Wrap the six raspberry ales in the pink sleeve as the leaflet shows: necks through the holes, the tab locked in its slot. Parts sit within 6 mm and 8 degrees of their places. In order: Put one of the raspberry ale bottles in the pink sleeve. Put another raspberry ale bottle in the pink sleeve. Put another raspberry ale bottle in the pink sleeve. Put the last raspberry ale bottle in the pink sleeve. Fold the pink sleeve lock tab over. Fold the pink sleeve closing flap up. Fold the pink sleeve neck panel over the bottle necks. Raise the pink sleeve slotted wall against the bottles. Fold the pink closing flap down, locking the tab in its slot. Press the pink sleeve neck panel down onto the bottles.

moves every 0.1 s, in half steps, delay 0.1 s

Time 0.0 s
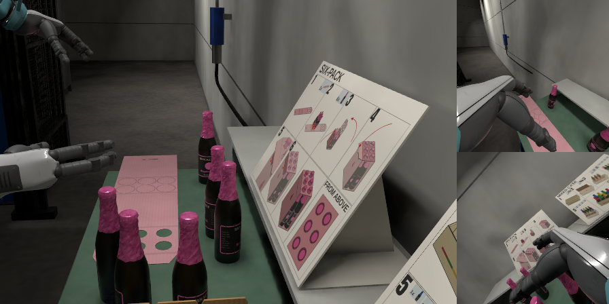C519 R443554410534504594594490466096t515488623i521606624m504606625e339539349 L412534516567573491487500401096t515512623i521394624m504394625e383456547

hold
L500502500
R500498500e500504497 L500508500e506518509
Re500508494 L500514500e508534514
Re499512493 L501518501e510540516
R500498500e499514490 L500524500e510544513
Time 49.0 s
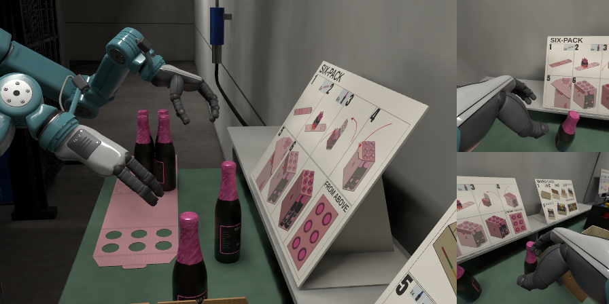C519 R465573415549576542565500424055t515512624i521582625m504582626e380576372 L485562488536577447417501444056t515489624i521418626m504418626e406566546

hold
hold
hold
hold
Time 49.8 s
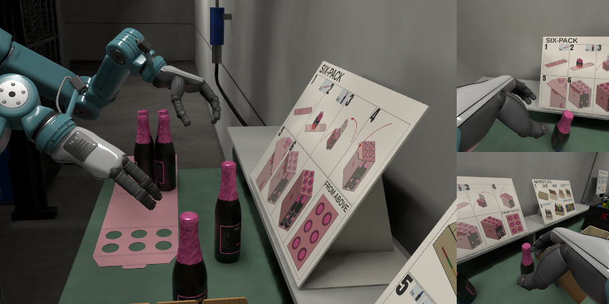C519 R466572415549577542565500424055t515512624i521582625m504582626e380576372 L485562488536577447417500444056t515489624i521418626m504418626e406566547

R525492451501510499500 L527532454496492499500
R535488433501514499500 L537546438496490499500
R535492441501512499500 L533544445
R527500465500508497500 L522534465
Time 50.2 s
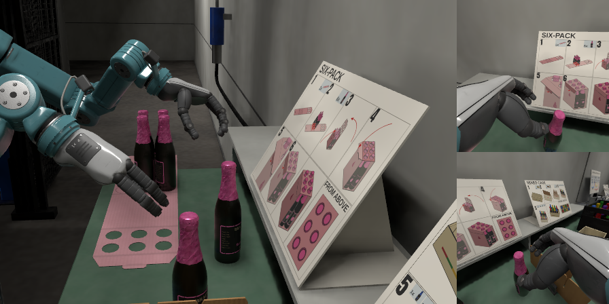C519 R472571404553576539559500419055t515512624i521582625m504582626e381574369 L492570478539575447420499440056t515489624i521418626m504418626e408569535

R521512490 L511518486499498499500
R520518506500502500500 L504508496
R511514509
R504506504
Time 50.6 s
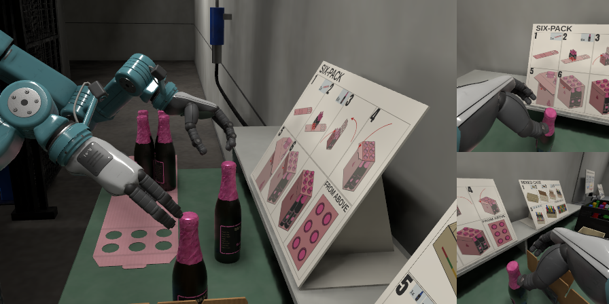C519 R476573402554575537557500418055t515512624i521582625m504582626e382574370 L494573475540575447421500439056t515489624i521418626m504418626e408569533

hold
hold
hold
hold
R503510503 L501510496
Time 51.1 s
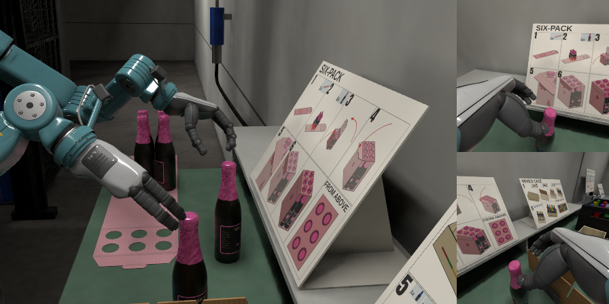C519 R477573402554575537557500418055t515512624i521582625m504582626e382574371 L494574475540575447421500439056t515489624i521418626m504418626e408569533

R507524507 L506524492
R514544511e496508507 L511544486
R520560514t500503500i500497500m500497500e494512511 L516560482t500497500i500502500m500503500
R521566516t501506500m500498500e494514517 L516564479t500495500m500502500
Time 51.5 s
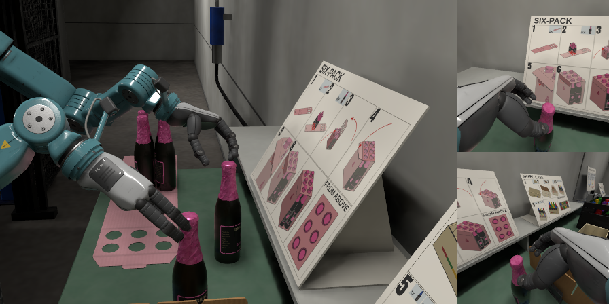C519 R479580404554576537557500418055t515512624i521582625m504582626e381575372 L496580472540575447421500439056t515489624i521418626m504418626e408571531

R521562516t500503500i500498500m500498500 L514562480t501489499i500506499m500504499
R518556513t500504500i500498500m500498500 L513556482t500499500i500501500m500501500
R517548512t500509499i500494499m500496499 L510548485t500493499i500506499m500504499e497506486
R513534507t500499500i500499500m500499500 L509534489t500504500i500500501m500501500
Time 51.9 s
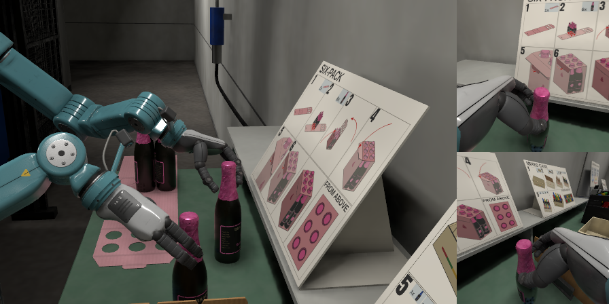C519 R483594407554575537557500418047t515517624i521579625m504579626e380578376 L499593468540575447421499439046t515482624i521422625m504421625e406574526

R506520506t500497500 L507520493i500499500
R503510503 L501510496i500498500m500499500
Lm500499500
hold
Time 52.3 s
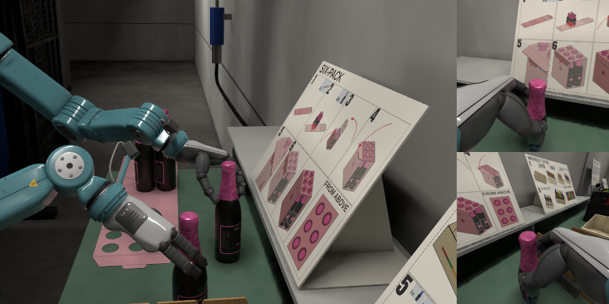C519 R485598408554575537557500418047t515516624i521578625m504578626e381578378 L500597467540575447421500439047t515484624i521422625m504422625e406574525

Rt500503500i500497500m500497500 Lt500497500i500503500m500503500
Rt500505500i500495500m500494500 Lt500495500i500505500m500505500
hold
Rt500504500i500495500m500494500 Lt500496500i500504500m500499500
Rt500499500i500495500m500500499 L500500500t500497500i500504500
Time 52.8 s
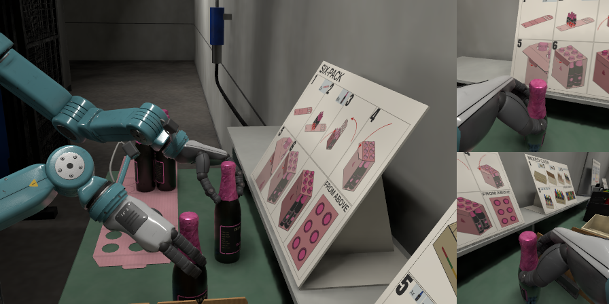C519 R485597408554575537557500418040t515519624i521573625m504574626e381578378 L500597467540575447421500439040t516481624i521427625m504425625e406574525

Ri500495500 Lt500497500i500504500
Rt500501500i501500500m500498499 Lt499500500i500499500
Rt501512498i500494498m500494499 Lt500491499i500506499m500504499
Rt502521496i500488497m500491499 Lt501480495i500514497m500508498
Rt501521495i499487497m501491498 Lt503472491i499520494m500511497
Rt501521495i499486497m501491498
Rt501522494i499486496m501490497 Lt502479494i499515496m501508498
Rm500490497 Lt501480495
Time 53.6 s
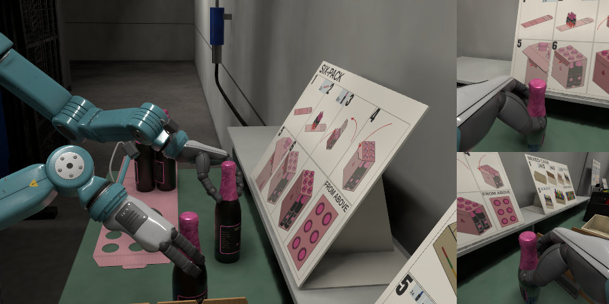C519 R485597408554575537557500418034t515521624i521569625m504572625e381578378 L500597467540575447421500439034t516477624i521429625m504425625e406574525

Rt502523494i499486496 Lt502476493i499517495m501509498
Rt502524494i499485496 Lt501481495i499514497m500507499
R500498500m501489497 L500498500
R500488500t502525493 L500488500
R500474500t502526493i499484495 L500474500
R500448500t503528492i499483495 L500442500t503479494i500515496
R496430499t503529491i499482494m500488496e516478487 L500414500t504476493i500516495m501509498
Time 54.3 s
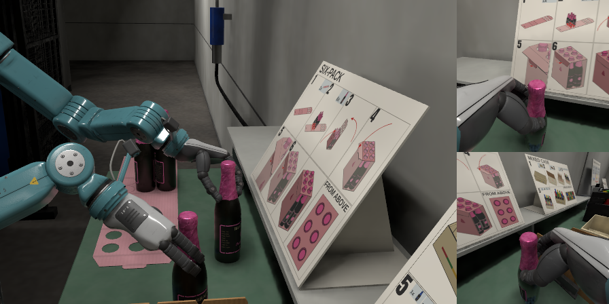C519 R485596408554576537556501417034t514521624i521569625m504572625e381578378 L500596467540575447421499439035t514477624i521430625m504425625e406574525

R485418487500498497500t504529491 L497396503t505473492i499518495
R472414477500496500500 L496388504t505472491i499519494m500510497e530460505
R461410468500494500500 L496386504501502499500e531454503
R454408464500494500500 L500388506e531452498
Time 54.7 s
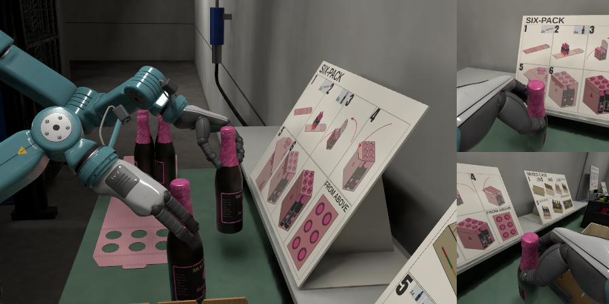C519 R481578405553575538558500419034t514521624i520568625m503572625e383573372 L500573467540575447421500439034t515477624i521430625m504426625e413565525

R452406460500494500500 L503390509500502500500e531448495
R452406460500494500500 L507394510e530444496
R452404460500494500500 L514404514500504500500
R451406461500494500500 L517422517500506500500
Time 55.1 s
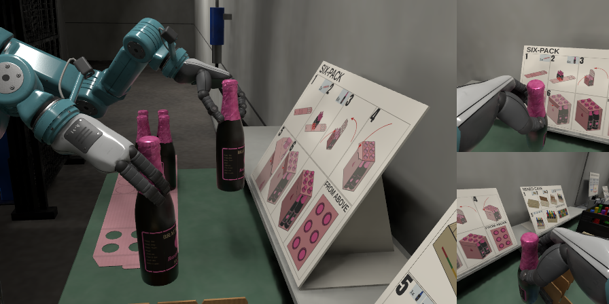C519 R472561398552575540561500421034t514521624i520568625m503572625e383569365 L501552469540575447420500440034t515477624i521430625m503426625e418556524

R457416464500494500500 L513446516499504499500
R464430471 L507466510499502499500
R475452480500498500500
R486472489500498500500
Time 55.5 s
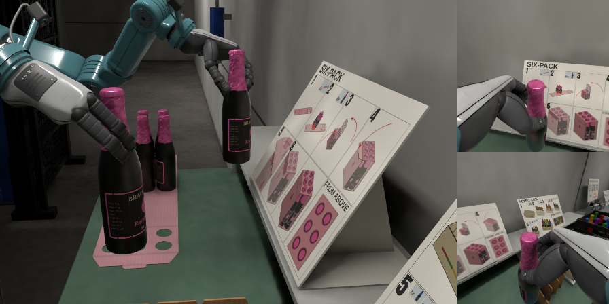C519 R462542390551575542564500423034t514521624i520568625m503572625e384561358 L504540472538575445418500443034t515477624i521430625m503426625e421548524

R494486494500498500500 L499498501
hold
hold
hold
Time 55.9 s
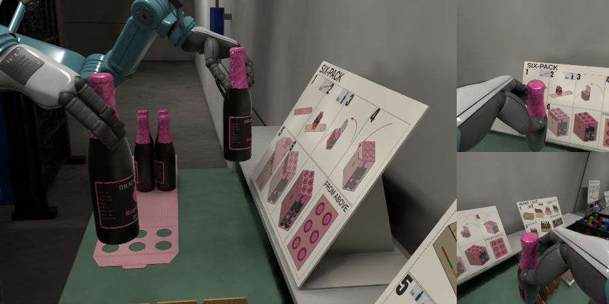C519 R461540389550575543565500424034t514521624i520568625m503572625e384560358 L504540472538575445418500443034t515477624i521430625m503426625e421548524

hold
R497496500
R496496501 L496496501
hold
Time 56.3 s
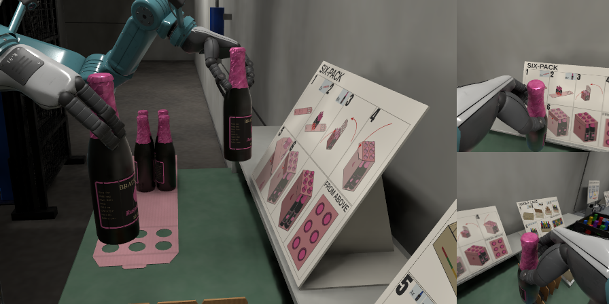C519 R461540389550575543565500424034t514521624i520568625m503572625e384560358 L504540472538574445418500443034t515477624i521430625m503426625e421548524

hold
L499496501
hold
B499503502
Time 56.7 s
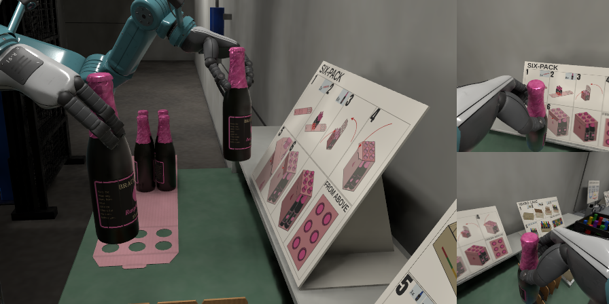C519 R461540389550575543565500424034t514521624i520568625m503572625e384560358 L504540472538575445418500443034t515477624i521430625m503426625e421548524

B496512507
B491523515
B487534522
B483544529
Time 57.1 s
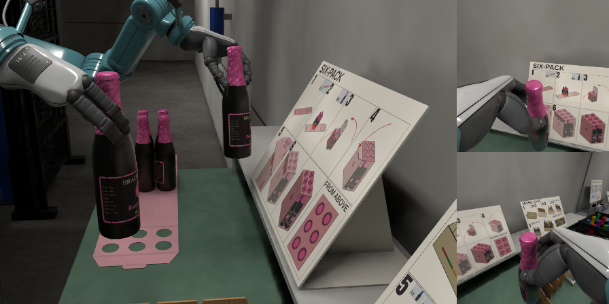C519 R462540397549575544567500425034t514521624i520568625m503572625e385560364 L502540480539575446419500441033t515477624i521430625m503427625e419548531

B480551533
B479555536
B478557537
B478556536
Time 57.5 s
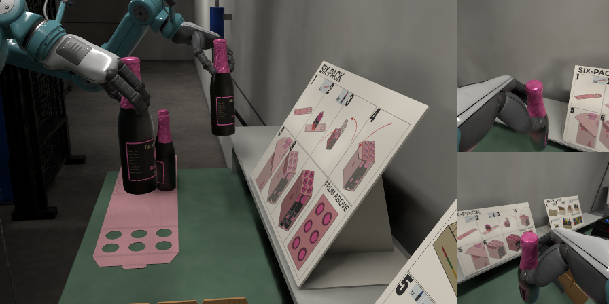C519 R461540440544575549575500434034t514521624i520568625m503572625e390560402 L492540528545574451427500432033t515477624i521430625m503427625e401548573

B479552534
R497496497 B482546531
B485538526
Lt505471491m501508498 B489528519
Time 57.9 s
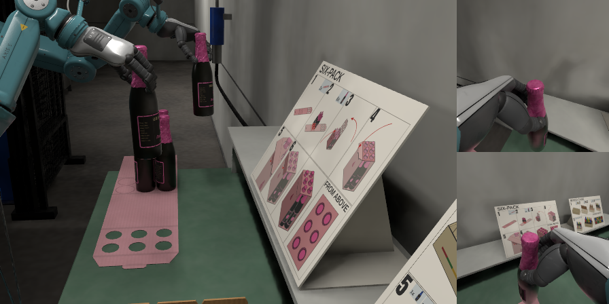C519 R456540478538575553581500442034t514521624i520568625m503572625e390560431 L478540568550574456434500425033t515477624i521430625m503427625e384548602

B494517511
B498506504
hold
hold
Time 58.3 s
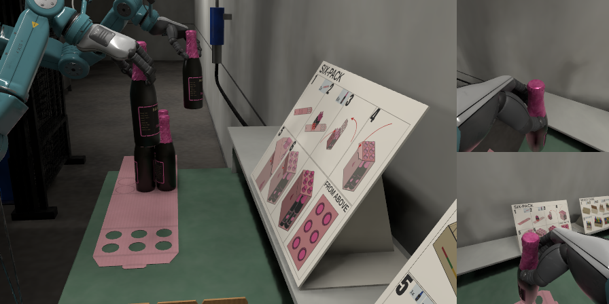C519 R454540489537575554583500444034t514521624i520568625m503572625e389560437 L473540580551574457436500423033t516477624i521430625m504427625e380548608

hold
hold
hold
hold
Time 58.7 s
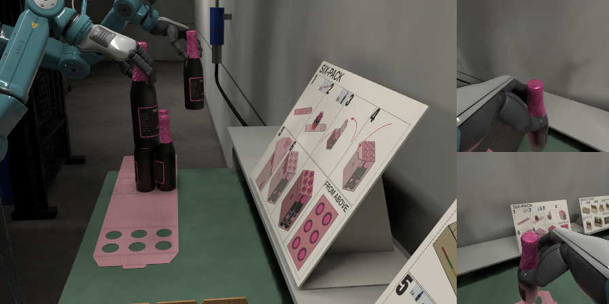C519 R455540488537575554583500444034t514521624i520568625m503572625e389560437 L474540579551575457436500423033t516477624i521430625m504427625e380548607

L497496500
L493498504
L486502511500502500500
L470510524500506500500
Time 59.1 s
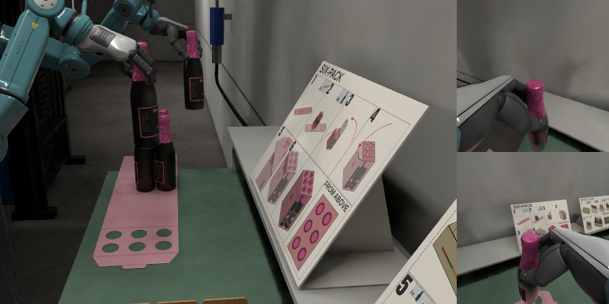C519 R455540488537575554583500444034t514521624i520568625m503572625e389560437 L473540579551575457436500423033t516477624i521430625m504427625e380549607

L453520538500508500500
L436530552500510500500
Ri500483495m501488496 L424534557500512500500
L419538557500512500500
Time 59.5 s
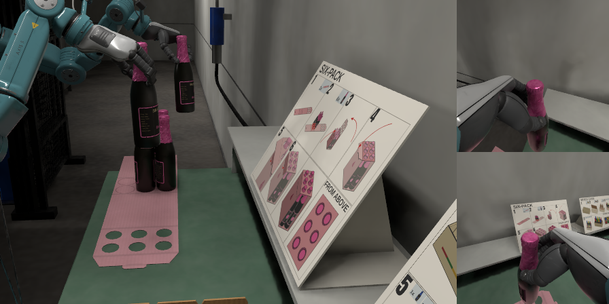C519 R455540488537575555583500444034t514521624i520568625m503572625e389560437 L464545586549575455432500426033t516477624i521430625m504427625e373556616

L417544550500512500500
L419548540500512500500e412534558
L420550527499510501500e410528551
L419552503499508501500
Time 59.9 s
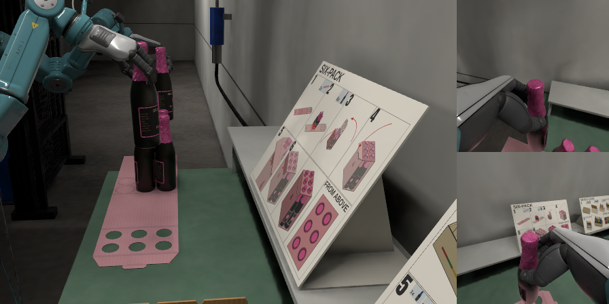C519 R455540488537575555583500444034t514521624i521568625m504572625e389560437 L447555597545575451426501433033t516477624i521430625m504427625e355565630

L420556478
L424558460
L428558447
L433556437
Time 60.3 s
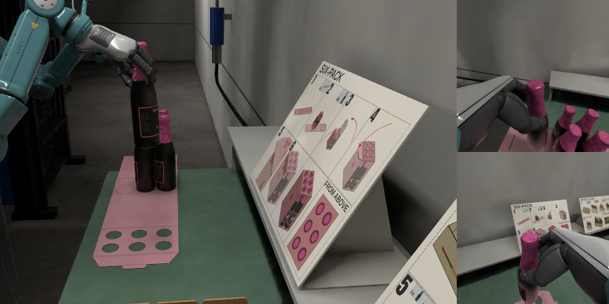C519 R455540488537575555583500444034t514521624i521568625m504572625e389560437 L430567594543574449424500435033t516477624i521430625m504427625e337572634

L437554433500498500500
L443552436
L451550441499498501500
L471540456
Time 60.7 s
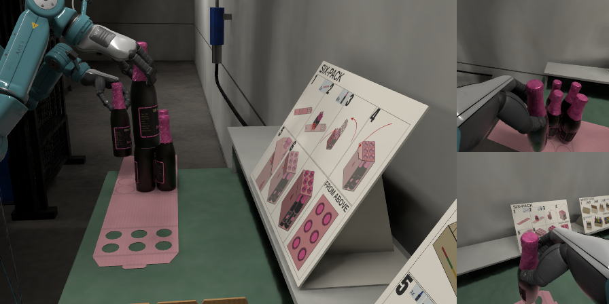C519 R455540488537575555583500444034t514521624i521568625m504572625e389560437 L417580580544574450425501434033t516477624i521430625m504427625e327581629

L492530472e492514483
L516528485e506508489
L531528492e513506487
L533522496e516504487
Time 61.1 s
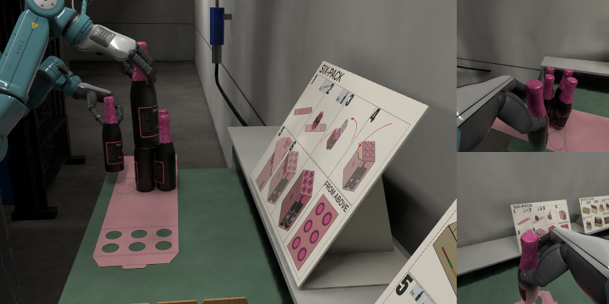C519 R455540488537575554583500444034t514521624i521568625m504572625e389560437 L414588573544575450425500434033t516477624i521430625m504427625e325586624

L524514496e511502492
L513506499
hold
hold
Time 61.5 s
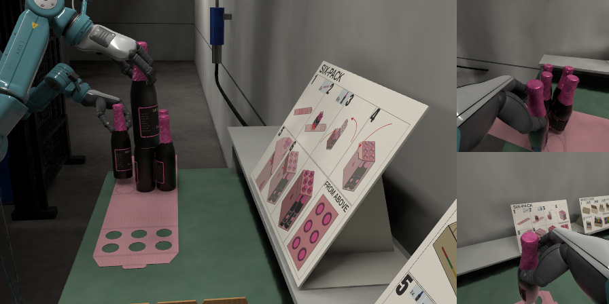C519 R455540488537575554583500444034t514521624i521568625m504572625e389560437 L420592572544575450425499434033t516477624i521430625m504427625e327586621

hold
hold
hold
L499496499
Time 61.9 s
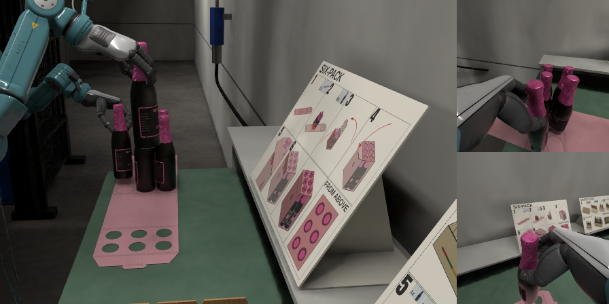C519 R455540488537575555583500444034t514521624i521568625m504572625e389560437 L420592572544575450425499434033t516477624i521430625m504427625e327586621

hold
hold
L500498500t503472491m501508498
hold
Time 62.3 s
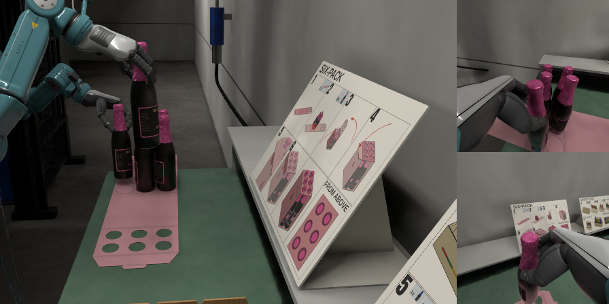C519 R455540488537575554583500444034t514521624i521568625m504572625e389560437 L420592572544575450425500434033t516477624i521430625m504427625e327586621

hold
L500502503
L503506506
L507512507
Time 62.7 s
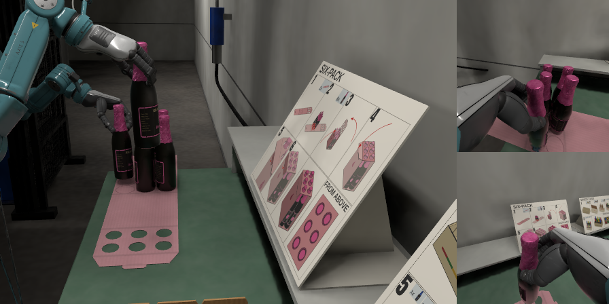C519 R455540488537575555583500444034t514521624i521568625m504572625e389560437 L421593572544575450425499434033t516477624i521430625m504427625e327586621

Rt505529491m501487495 L507514507
L504512504
L501510501t503478494i499515496m500506499
L499506499t501492499i499505499m500502500
